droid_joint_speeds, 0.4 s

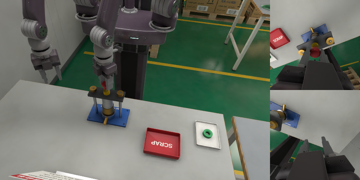R joints 7 30 15 111 0 24 -43, 417 -234 1057, 0 0 -100, 58 -82 0, 46. L joints -30 34 14 105 0 27 -6, 394 -4 1050, 0 0 -100, -58 -81 0, 34. Torso joints 867. Base. Camera 933 195 1596, -69 -9 -71, -18 98 5

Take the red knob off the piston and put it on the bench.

[0.00, -0.05, -0.02, 0.02, 0.00, 0.05, 0.00, 0.51, 0.00, -0.20, -0.09, 0.05, 0.00, 0.24, 0.01, 1.00, 0.000, 0.000, 0.000, 0.000]
